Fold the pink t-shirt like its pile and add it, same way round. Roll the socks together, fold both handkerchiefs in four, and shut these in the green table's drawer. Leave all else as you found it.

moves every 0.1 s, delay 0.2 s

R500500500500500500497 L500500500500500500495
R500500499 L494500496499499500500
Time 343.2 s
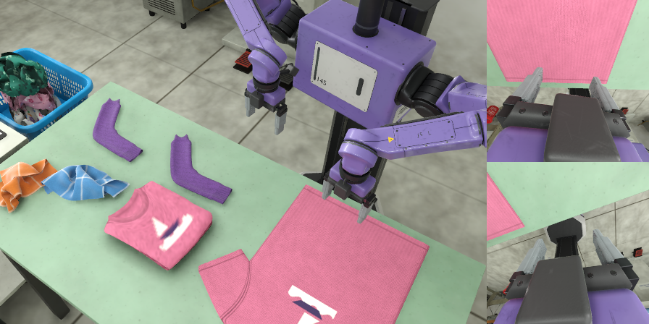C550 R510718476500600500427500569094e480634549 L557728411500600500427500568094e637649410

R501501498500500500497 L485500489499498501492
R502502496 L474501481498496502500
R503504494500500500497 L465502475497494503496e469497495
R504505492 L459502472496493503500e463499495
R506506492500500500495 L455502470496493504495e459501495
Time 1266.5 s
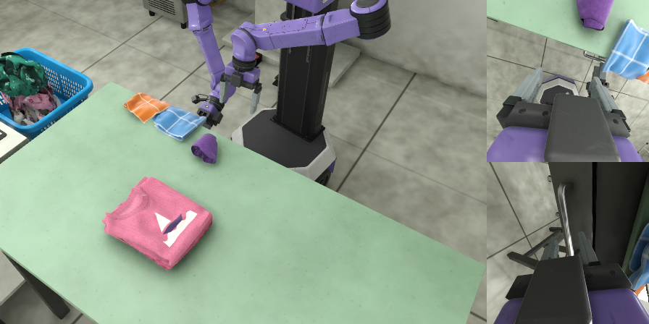C550 R451790525456548425475412459041e458688597 L490734510487597480411497545094e575652503

R493507489
R494506490
R495505491
R497505493
R497504496
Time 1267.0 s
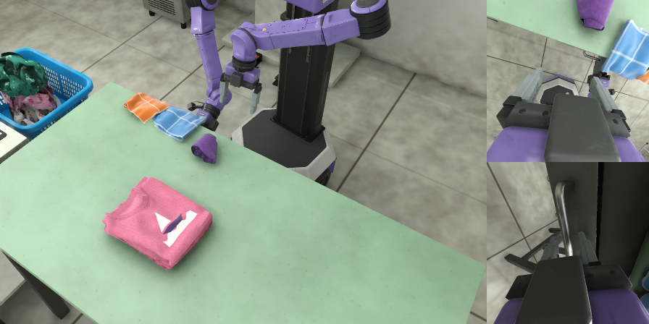C550 R448793519456549425475413458041e462693598 L490734510487597480411497545094e575652503

R498502498
hold
hold
hold
R500500500500501500494
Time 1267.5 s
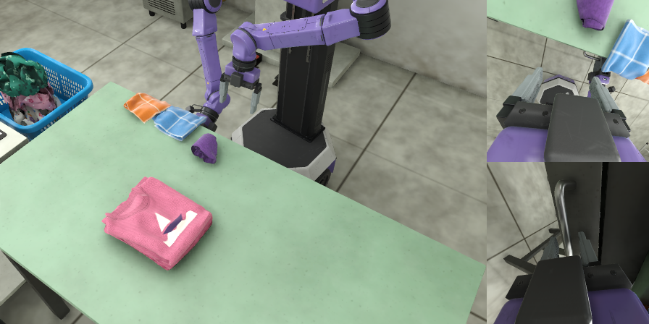C550 R447795518456549425475413458041e463694599 L490734510487597480411497545094e575652503

hold
hold
hold
R500500501500500500494
hold
R500500500500500500495
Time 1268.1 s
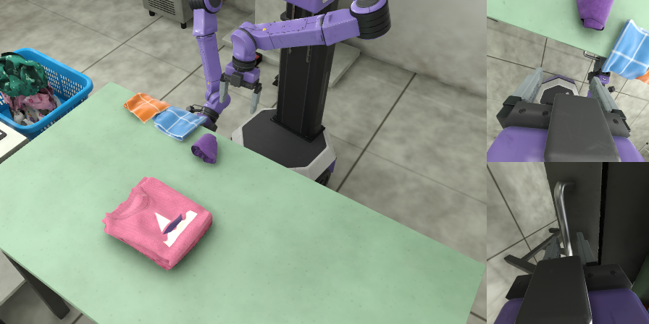C550 R447795518455549425475413459029e464695599 L490734510487597480411497545094e575652503

hold
R500500500500500500494
hold
R500499500500500500494
hold
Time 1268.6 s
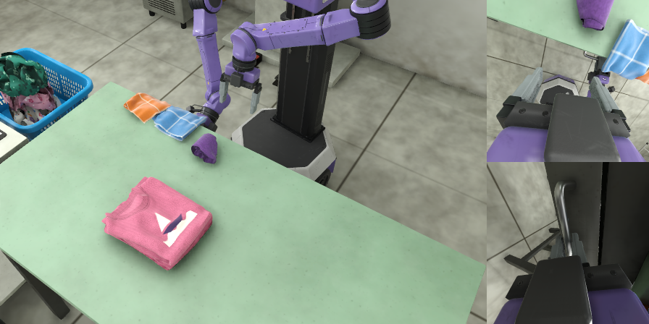C550 R447795518455549425475413458018e464695599 L490734510487597480411497545094e575652503

R500502501500500500496
hold
hold
hold
hold
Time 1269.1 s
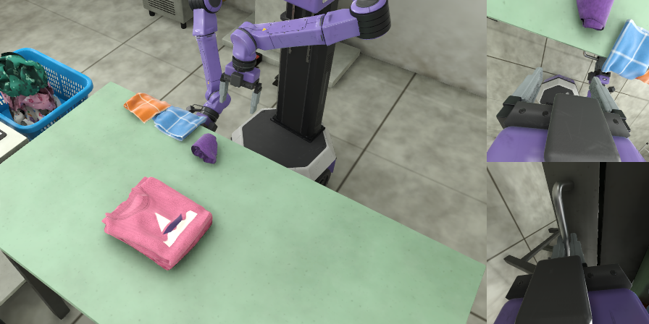C550 R447794518455548425474412460012e464695599 L490734510487597480411497545094e575652503

R500502501501499500504
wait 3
R501502502
R502502503501499501500
R503502505
R505502507
R505502507
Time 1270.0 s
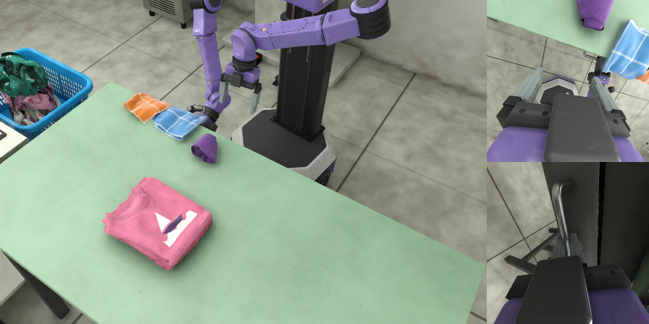C550 R447794518455548425474412460012e463694599 L490734510487597480411497545094e575652503

R504502506
hold
hold
hold
R504502505
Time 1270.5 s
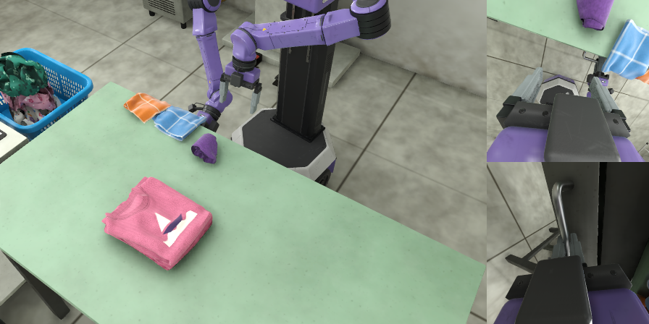C550 R449794520455548425474412460012e463693599 L490734510487597480411497545094e575652503

R506502509
R509502514
R511502516
R512502519
R513502520
R514502521e492498503
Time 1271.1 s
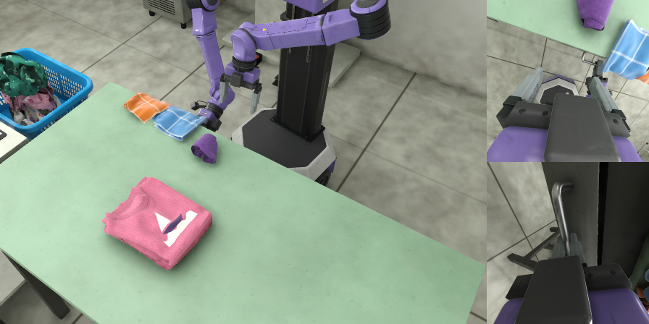C550 R452794524454548425474412460012e461692598 L490734510487597480411497545094e575652503

R514502522
R515502523
R515502523
R515502522
R514502521 L500500500
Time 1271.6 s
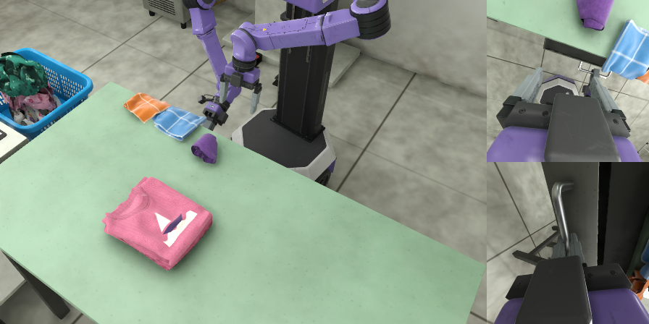C550 R458794533454548425474412460012e458691599 L490734510487597480411497545094e575652503

R513502520
R512502519
R510502516
R508502513
R505502509
